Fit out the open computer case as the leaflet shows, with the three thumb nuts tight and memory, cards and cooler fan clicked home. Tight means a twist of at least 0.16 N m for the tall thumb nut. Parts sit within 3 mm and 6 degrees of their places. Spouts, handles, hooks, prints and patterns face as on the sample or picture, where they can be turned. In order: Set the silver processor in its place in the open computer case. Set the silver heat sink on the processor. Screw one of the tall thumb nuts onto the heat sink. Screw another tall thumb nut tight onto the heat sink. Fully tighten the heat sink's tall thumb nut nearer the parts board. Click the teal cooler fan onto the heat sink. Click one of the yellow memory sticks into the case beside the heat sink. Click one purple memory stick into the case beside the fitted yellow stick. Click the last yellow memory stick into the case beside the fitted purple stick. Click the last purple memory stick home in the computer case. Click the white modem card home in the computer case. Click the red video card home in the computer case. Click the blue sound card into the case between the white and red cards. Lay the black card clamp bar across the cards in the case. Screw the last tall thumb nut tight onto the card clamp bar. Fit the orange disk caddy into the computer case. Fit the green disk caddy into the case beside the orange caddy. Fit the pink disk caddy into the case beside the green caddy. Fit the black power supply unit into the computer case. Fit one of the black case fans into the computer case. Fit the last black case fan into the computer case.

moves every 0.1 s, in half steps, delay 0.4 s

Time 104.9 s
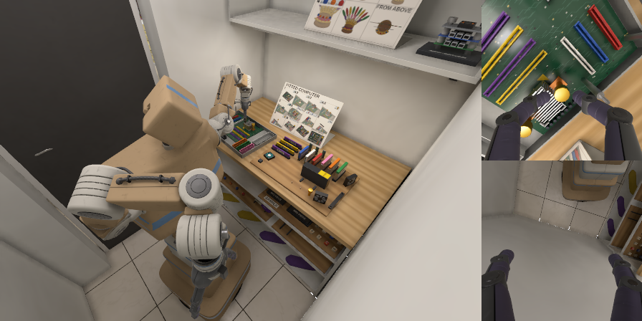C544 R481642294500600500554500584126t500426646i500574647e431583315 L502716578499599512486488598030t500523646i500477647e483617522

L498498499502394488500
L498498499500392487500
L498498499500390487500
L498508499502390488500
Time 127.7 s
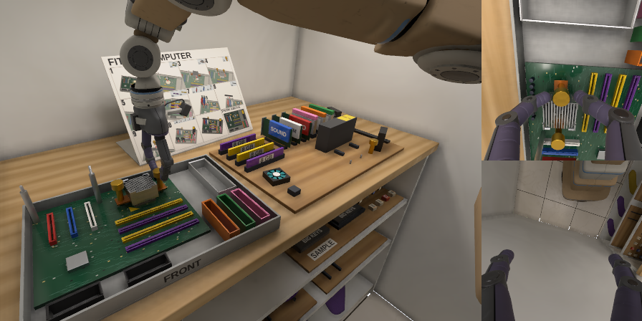C529 R723498320500600500421500561126t500426646i500574647e697439271 L458575375500600500565500424029t500524646i500477647e491485336

Lt500499500i500502499
Lt500488495i500521491
Lt500477488i500538480
L500498498500508500500t500469482i500546469
L501496496500546500500i500544470
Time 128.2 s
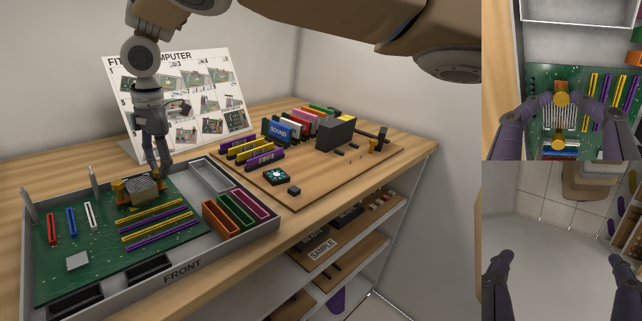C529 R723498320500600500421500561126t500426646i500574647e697439271 L458575375500600500565500424021t500518646i500481647e491485336

L501496496500586500500t500469482i500544470
L500496498500606500500
L500496498500602500500t500470483
L500496498502566500500
hold
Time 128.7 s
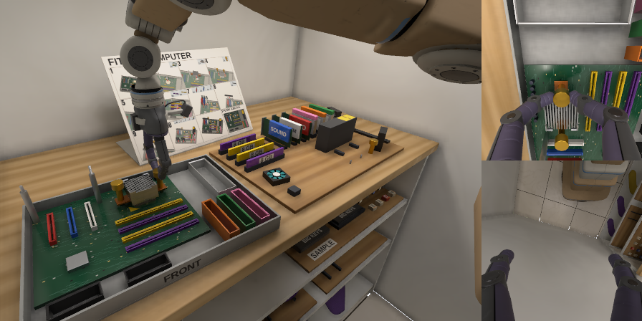C529 R723498320500600500421500561126t500426646i500574647e697439271 L458575375500600500546500411016t500517645i500484646e491483337

L500496498500504500500
hold
L500496498500508500500
L500496498500546500500
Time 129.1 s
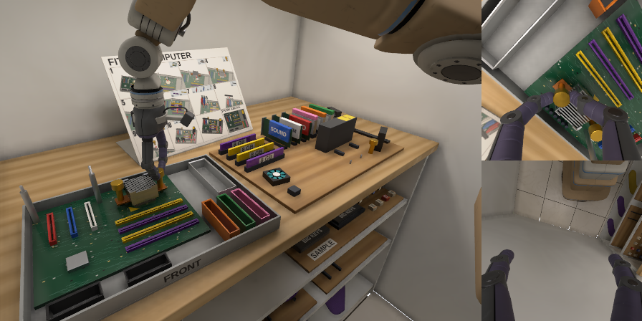C529 R723498320500600500421500561126t500426646i500574647e697439271 L458575375500600500489500401016t500517645i500484646e492480338

L500496498500588500500
L500496498500606500500
L500496498500602500500
L502496498502566500500
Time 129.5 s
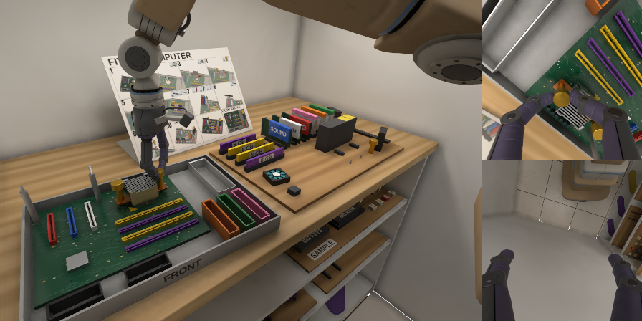C529 R723498320500600500421500561126t500426646i500574647e697439271 L458575375500600500482500402016t500517645i500484646e493479339

L502496498502524500500
hold
hold
L502496498500546500500
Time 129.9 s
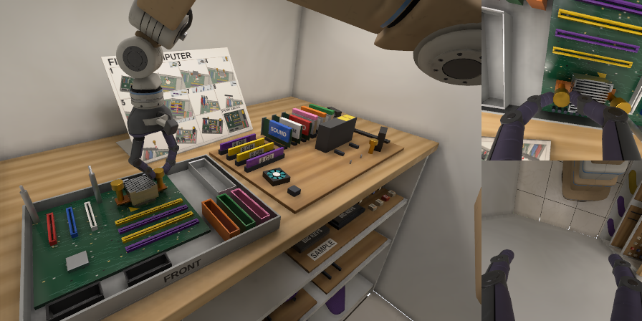C529 R723498320500600500421500561126t500426646i500574647e697439271 L458575375500600500422500437016t500517645i500484646e494475341

L502496498500592500500
L502496498500608500500
L502496498500604500500
L502496498500564500500
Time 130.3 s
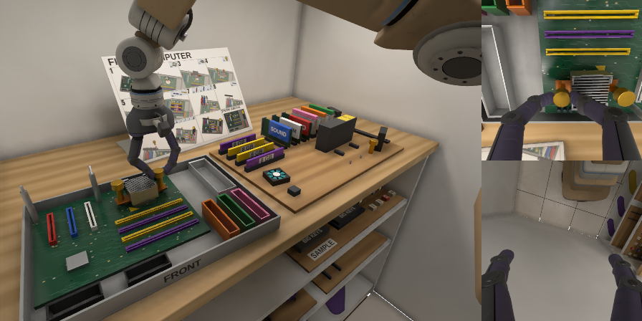C529 R723498320500600500421500561126t500426646i500574647e697439271 L458575375500600500417500444016t500517645i500484646e495474341

L502496498500524500500
hold
hold
L502496498502544500500
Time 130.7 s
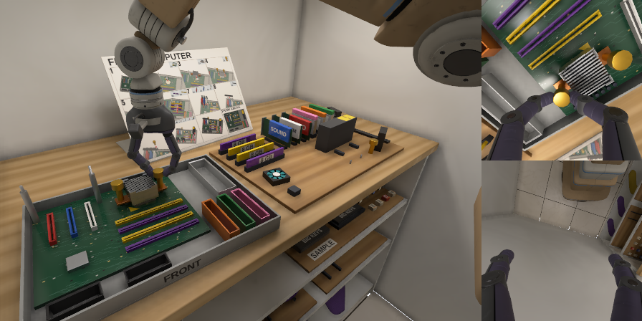C529 R723498320500600500421500561126t500426646i500574647e697439271 L458575375500600500401500514016t500517645i500484646e497472345

L502496498502580500500
L502496498500558500500
L502496498500524500500
hold
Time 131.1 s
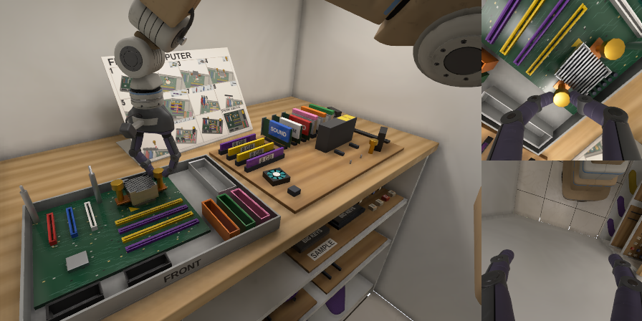C529 R723498320500600500421500561126t500426646i500574647e697439271 L458575375500600500402500522016t500517645i500484646e498471346

hold
L502496498500542500500
L502496498500578500500
L504496499500560500500
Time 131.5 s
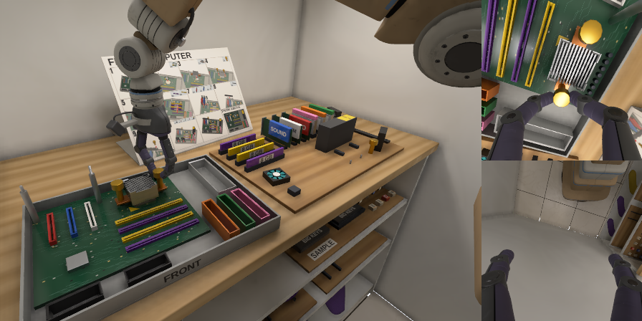C529 R723498320500600500421500561126t500426646i500574647e697439271 L458575375500600500416500554016t500517645i500484646e498470347

L504496499500522500500
hold
hold
L502496498502544498500
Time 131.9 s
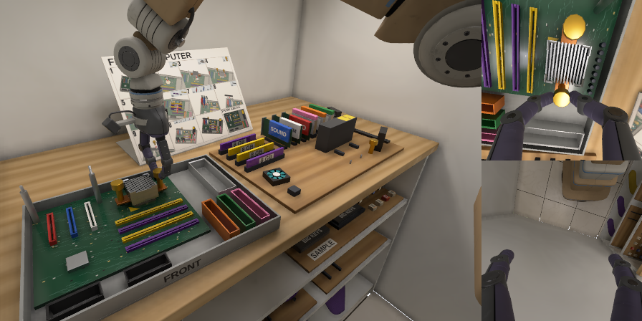C529 R723498320500600500421500561126t500426646i500574647e697439271 L458575375500600500438500579016t500517645i500484646e500469350

L502496498502580498500
L502496498500562500500
hold
hold
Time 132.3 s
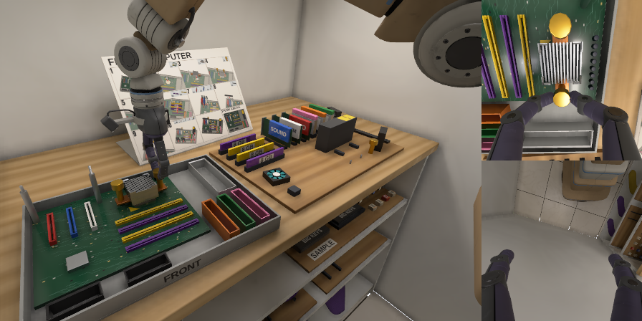C529 R723498320500600500421500561126t500426646i500574647e697439271 L458575375500600500444500583016t500517645i500484646e500469350

hold
L502496498502544500500
L502496498502580500500
L503496497500560500500
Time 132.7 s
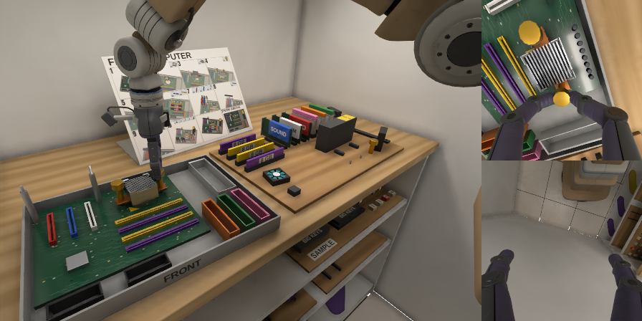C529 R723498320500600500421500561126t500426646i500574647e697439271 L458575375500600499476501597016t500517645i500484646e501469352

L502496498500524500500
hold
hold
L500496498500544500500
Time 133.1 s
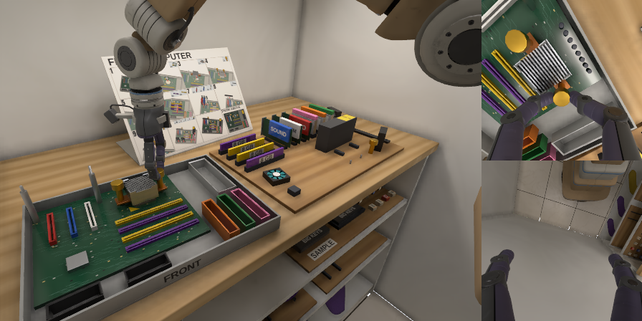C529 R723498320500600500421500561126t500426646i500574647e697439271 L458575375500600500510500600016t500517645i500484646e502469354

L500496498500580500500
L498496498502560500500
L494496501502524500500
hold
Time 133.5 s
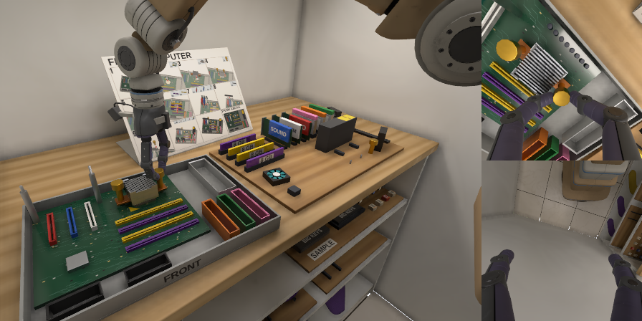C529 R723498320500600500421500561126t500426646i500574647e697439271 L458575375500600500518500598016t500516645i500484646e503469355

hold
Lt500478489i500535481
Lt500492497i500513495
Lt500501500i500499500
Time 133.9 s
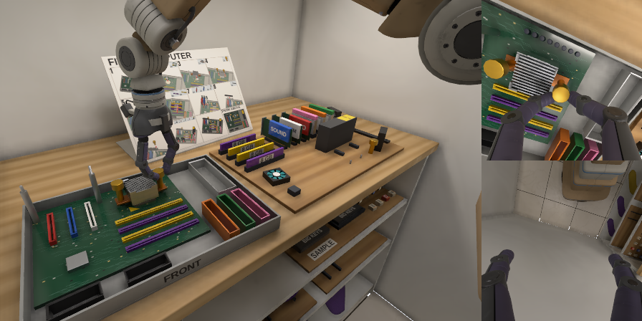C529 R723498319500600500421500561126t500426646i500574647e697439271 L459575375501600499551500586014t500515644i500484646e503470357

Lt500503500i500497500
Lt500504500i500497500
L496496499502498502500
hold
Lt500499500
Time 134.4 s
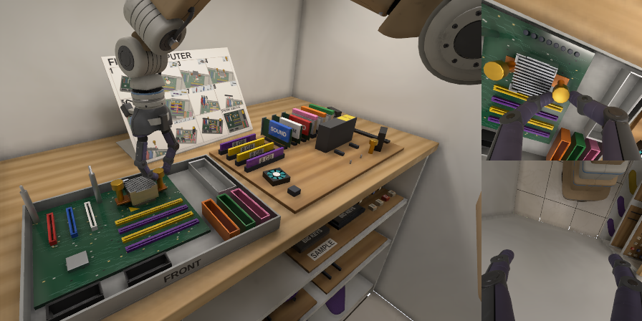C529 R723498320500600500421500561126t500426646i500574647e697439271 L458575375501600499552500586020t500518645i500481646e503470357

L503494497t500499500
L501484496
L500474498
L500468498
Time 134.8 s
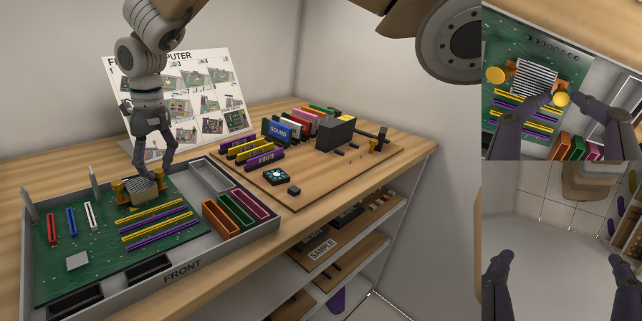C529 R723498320500600500421500561126t500426646i500574647e697439271 L458575375500600500551500586024t500520645i500479646e503469357

L501470496t500502500i500499500
L501482496t500503501i500498500
L500492498t500503501
Lt500502501
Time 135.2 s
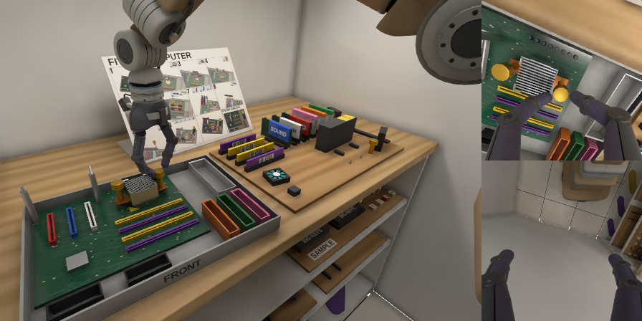C529 R723498320500600500421500561126t500426646i500574647e697439271 L458571375500600500551500586023t500519645i500479646e505466356

hold
L505496497t500507500i500494500
L522488503500506500500t500518500i500483500
L545478508500512500500t500516500
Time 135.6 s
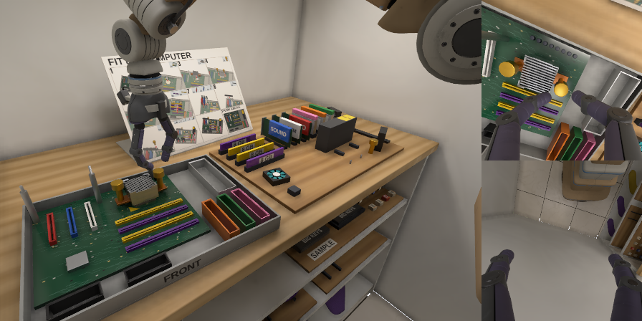C529 R723498320500600500421500561126t500426646i500574647e697439271 L458569375500600500551500586028t500522646i500478646e505465356

L577486515500518500500
L598500522500524500500i500495500
L607510524500526498500
L607514524500528498500
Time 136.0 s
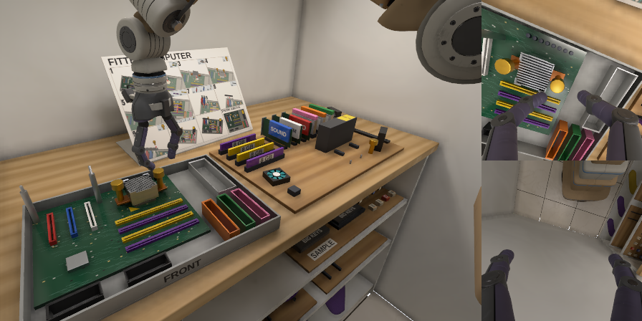C529 R723498320500600500421500561126t500426646i500574647e697439271 L463567377500600500555500584054t500537646i500466646e509461357

L605514523500528498500e536482520
L605514523500526498500
L606514521500526500500
L609516524500526500500
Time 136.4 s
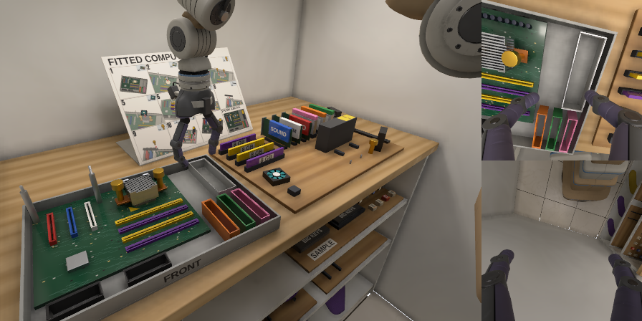C529 R723498320500600500421500561126t500426646i500574647e697439271 L485569382500600500570500571062t500540646i500461646e519454363

L607522524500526498500
L596526521500524498500e518514529
L571528514500518498500e498522520
L545526508500510498500e492524517
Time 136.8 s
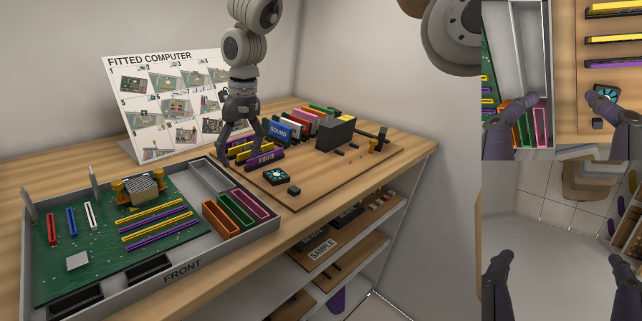C529 R723498320500600500421500561126t500426646i500574647e697439271 L509573388499600499583501556062t500540646i500461646e528452368

L520516502500504498500
hold
hold
hold
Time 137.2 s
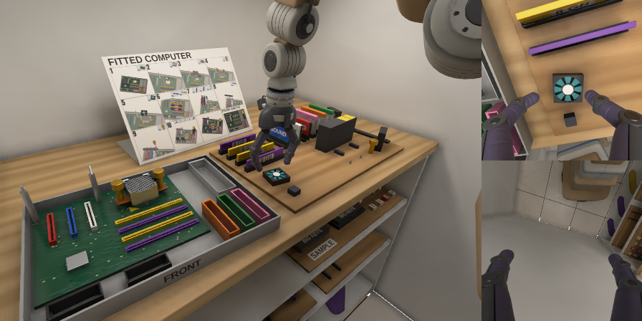C529 R723498320500600500421500561126t500426646i500574647e697439270 L525580391500600499590501544062t500540646i500461646e529455373

L501508496502500500500
L500518498
L498522498
L498520498
L500512498
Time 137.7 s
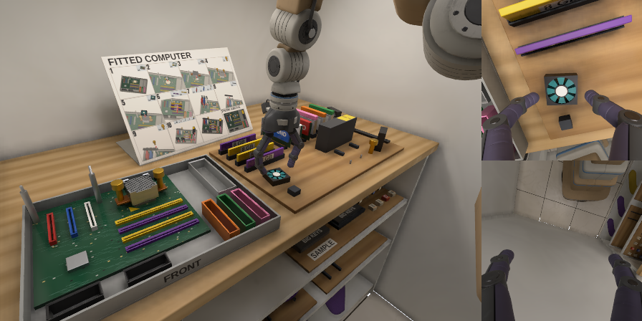C529 R723498320500600500421500561126t500426646i500574647e697439270 L525581392500600500590500544062t500540646i500461646e528457374

hold
hold
hold
Lt500495500i500505500
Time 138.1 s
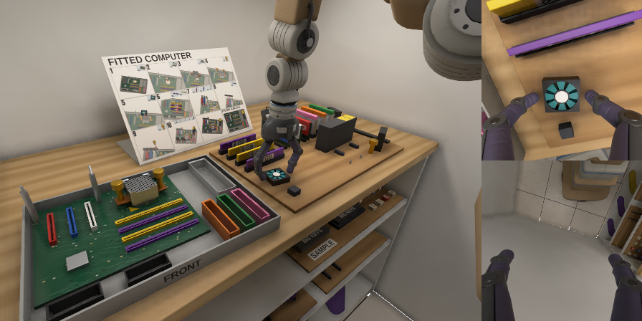C529 R723498320500600500421500561126t500426646i500574647e697439271 L525586392500600500590500544062t500540646i500461646e527461376

hold
Lt500495500i500505500
Lt500495500i500505500
Lt500495500i500505500
Lt500495500i500505500
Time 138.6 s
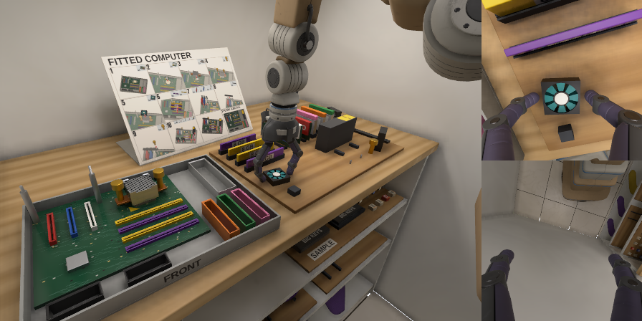C529 R723498320500600500421500561126t500426646i500574647e697439270 L525586392500600500590500544058t500537646i500463646e527461376

Lt500499500i500501500
Lt500486496i500522494
Lt500472489i500541482
Lt500462482i500552470
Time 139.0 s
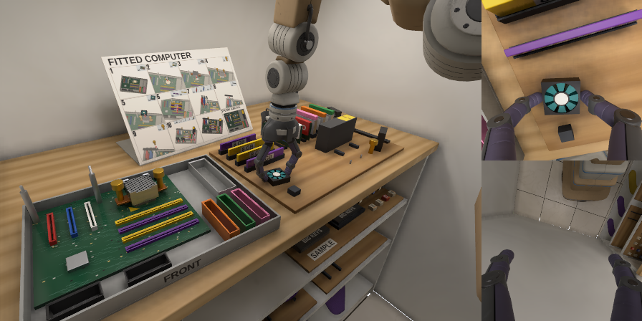C529 R723498320500600500421500561126t500426646i500574647e697439270 L525586392500600500590500544047t500532646i500468647e527461376

L499494496t500463483i500551471
L499482496t500463483i500552471
L495468495500496500500
L470456487500480500500
L439450478500460500500
L414456473500446500500
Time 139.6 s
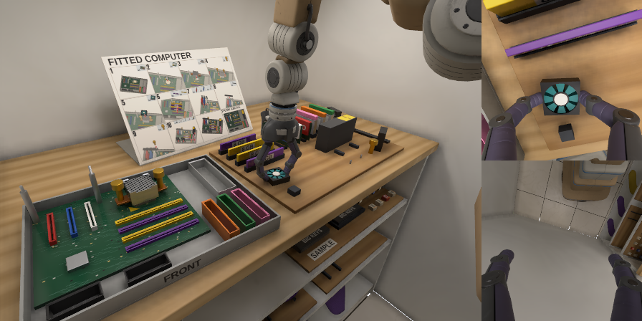C529 R723498320500600500421500561126t500426646i500574647e697439270 L525585392500600500590500544043t500529645i500470646e527460375

L403464468500438500500
L397470467500434502500
L397472467500432502500
L397472467500432502500
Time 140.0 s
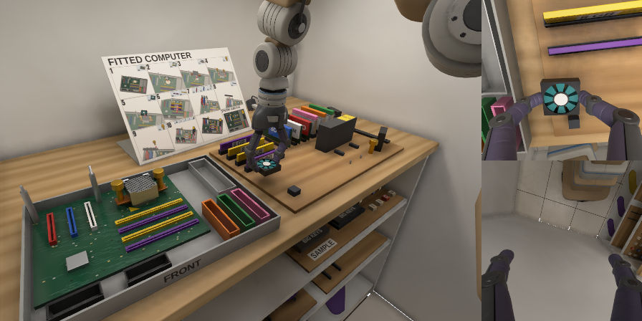C529 R723498320500600500421500561126t500426646i500574647e697439270 L513576388500600500575500566043t500529645i500470646e524453367

L399474467500434500500
L397474465500432500500
L397474465500432502500
L397478467500432502500
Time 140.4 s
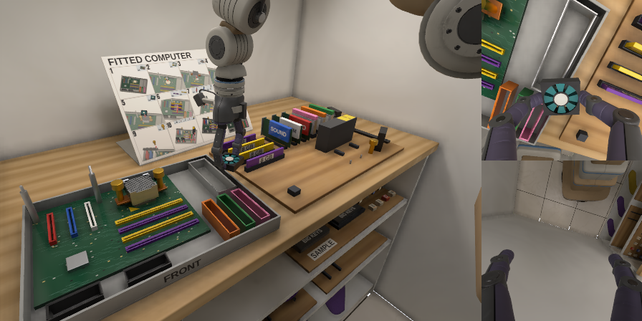C529 R723498320500600500421500561126t500426646i500574647e697439271 L491570382500600500534500594043t500529645i500470646e517452358

L399488467500434502500
L403502468500438502500
L414512471500444502500
L443520479500462502500
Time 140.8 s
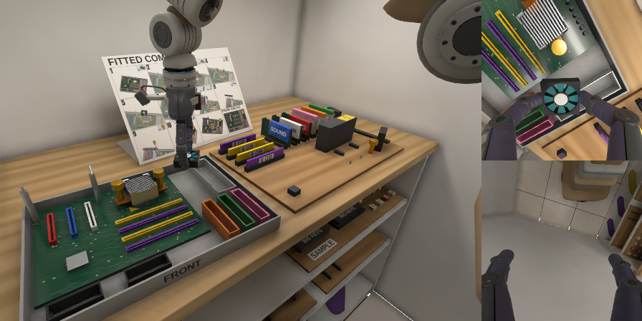C529 R723498320500600500421500561126t500426646i500574647e697439271 L468565375500600500483500599043t500529645i500470646e509457351

L474524490500482502500
L491522496500494502500
L498516498
L500508498
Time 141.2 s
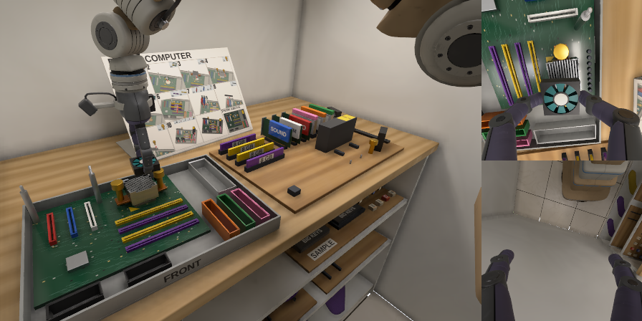C529 R722498320500600500421500561126t500426646i500574647e697439271 L450568369500600500446500584043t500529645i500470646e500467347

hold
hold
hold
L498504498
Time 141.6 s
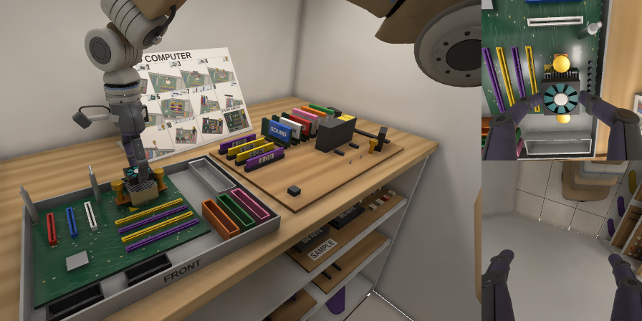C529 R723498320500600500421500561126t500426646i500574647e697439271 L449572369500600499443500582043t500529645i500470646e498471348

L496512499502500498500
L498516500
L500514498
L500512498
L502512498
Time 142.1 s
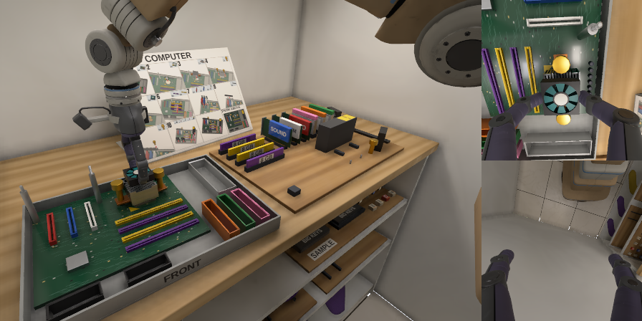C529 R723498320500600500421500561126t500426646i500574647e697439271 L449573369499600499443500582043t500529645i500470646e498473348

L500516498
L500520498
L500526498
L502530498
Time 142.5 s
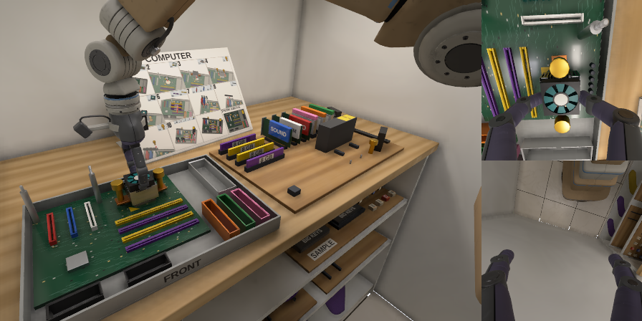C529 R723498320500600500421500561126t500426646i500574647e697439271 L449576369500600500443500582042t500529645i500470646e497475348

L502528498
hold
L500528498
hold
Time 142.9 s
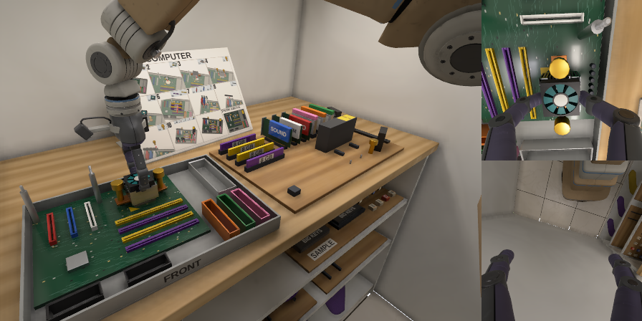C529 R723498319500600500421500561126t500426646i500574647e697439271 L449577369499600500443499582042t500528644i500469645e496476348

hold
L502518498
L502508498
L500498498
L500490498
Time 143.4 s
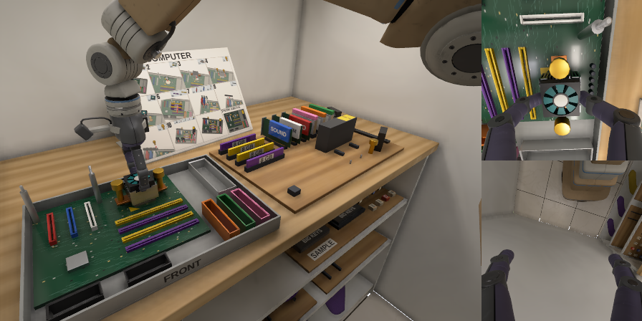C529 R723498319500600500421500561126t500426646i500574647e697439271 L449577369499600501443499582042t500528644i500469645e496476348

L501488496
hold
hold
hold
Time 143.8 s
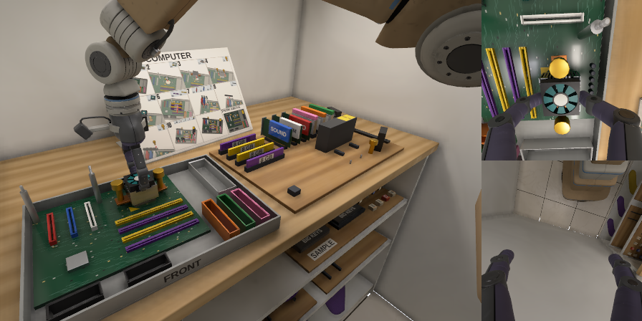C529 R722498320500600500421500561126t500426646i500574647e697439271 L449577369500600500443500582042t500528644i500469645e497475348

Lt500471489i500542481
Lt500490498i500516497
Lt500501500i500499500
Lt500503500i500497500
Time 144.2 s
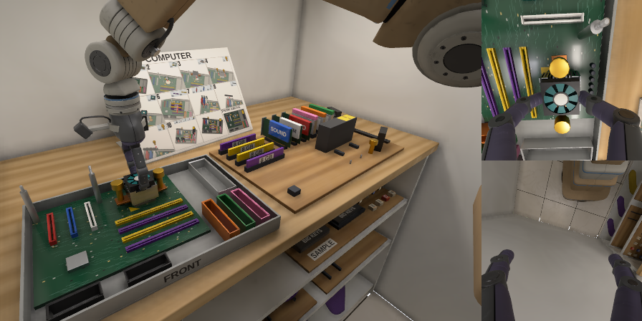C529 R723498320500600500421500561126t500426646i500574647e697439271 L449576369500600500443500582043t500529645i500470646e497474348

Lt500504500i500496500
L502496498
Lt500501500
Lt500502500
L500496498i500499500
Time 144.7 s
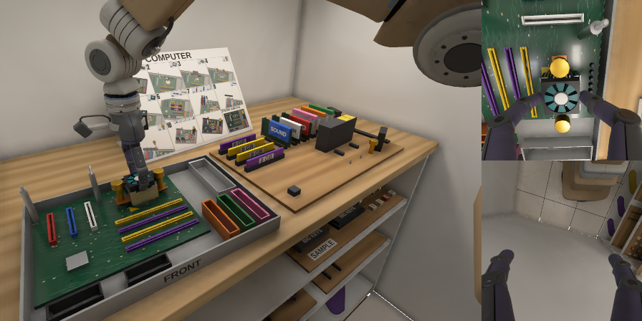C529 R723498320500600500421500561126t500426646i500574647e697439271 L449576369500600500443500582049t500532645i500467646e497474348

L500486498t500502500
L501474496
L501472496t500501501
L500474498t500501501
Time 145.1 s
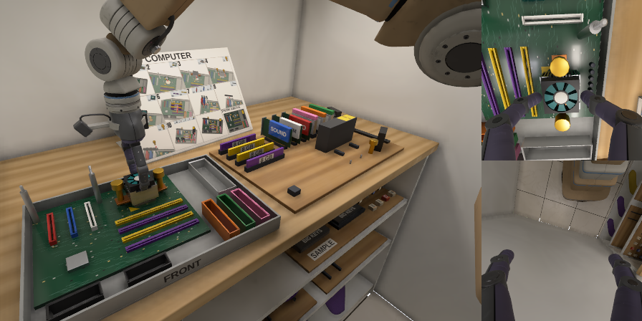C529 R723498320500600500421500561126t500426646i500574647e697439271 L449576369500600500443500582053t500535645i500465646e497474348

L500484498
hold
hold
Li500499500
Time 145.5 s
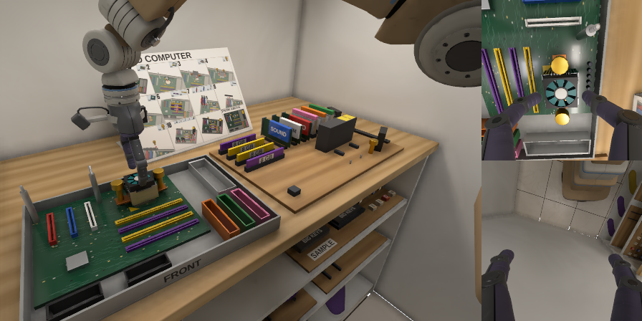C529 R723498320500600500421500561126t500426646i500574647e697439271 L449571369500600500443500582055t500536646i500464646e498470347

hold
L512490503500492500500t500512500i500488500
L527480516500480500500t500524500i500476500
L548478533500466500500t500533499i500466500
L571486550500450500500t500531497i500465496
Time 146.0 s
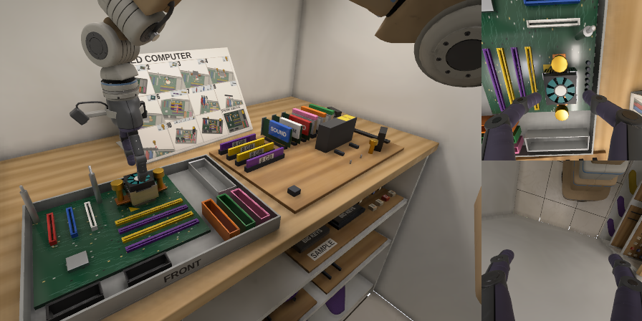C529 R723498320500600500421500561126t500426646i500574647e697439271 L449570369500600500443500582056t500537646i500464646e499470347

L585494562500438500500t500521495
L590502565500434498500t500508497
L587504562500436498500t500505498
L588506565500434498500
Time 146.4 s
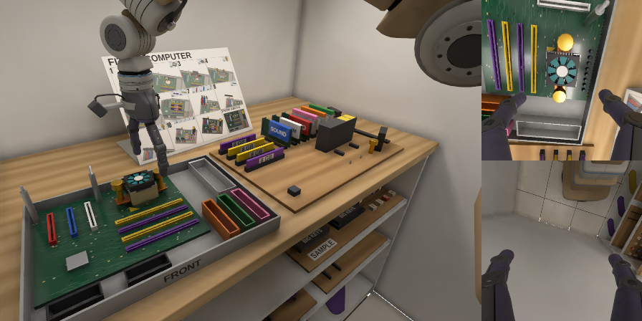C529 R723498320500600500421500561126t500426646i500574647e697439271 L459567377500600500425500566123t500570646i500431647e502464349

L589506563500436498500t500502499
L591506563500436498500
L590504565500434500500
L588506565500434500500
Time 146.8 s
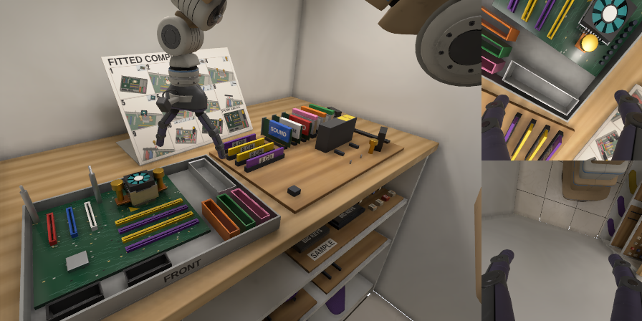C529 R723498320500600500421500561126t500426646i500574647e697439271 L478568391500600500402500522126t500582642i500419643e505463352

L587510562500436498500
L585514562502438498500
L571518550502448498500
L548522533500466498500
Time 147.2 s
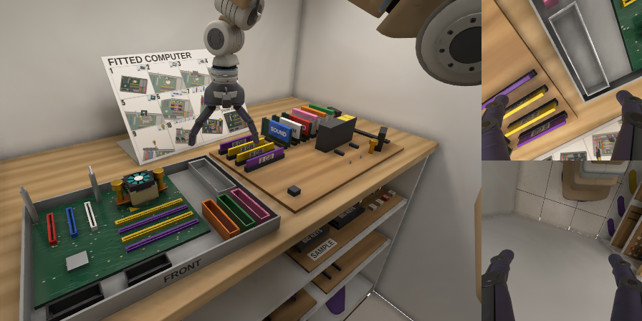C529 R723498320500600500421500561126t500426646i500574647e697439271 L497570406499600499404499473126t500581642i500419643e506468360

L527518516500482500500
L509508504502494500500
hold
hold
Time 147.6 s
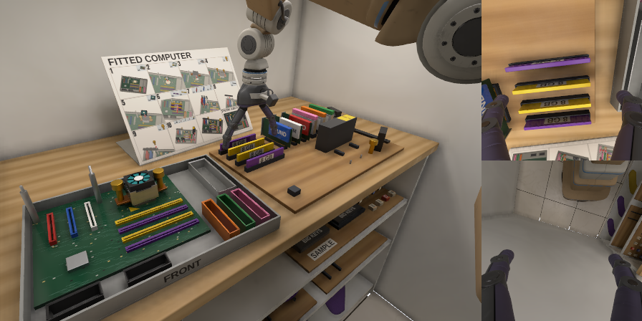C529 R723498320500600500421500561126t500426646i500574647e697439270 L512575417500600499420500439126t500581642i500419643e508478369

hold
L501508496
L501520494
L501526494
